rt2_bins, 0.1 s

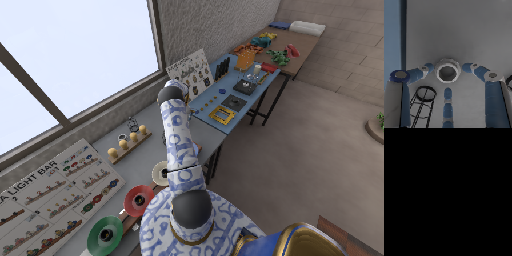R 466 -434 851, 0 -1 -100, 25 97 -1, 65, tips 0 -41 147, 35 20 147, -35 20 147. Base. Camera -12 90 1601, 41 -51 -76, -78 -62 0

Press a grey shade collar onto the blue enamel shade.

0 128 128 125 128 128 128 137 128 128 128 128 128 128 128 128 128 128 128 128
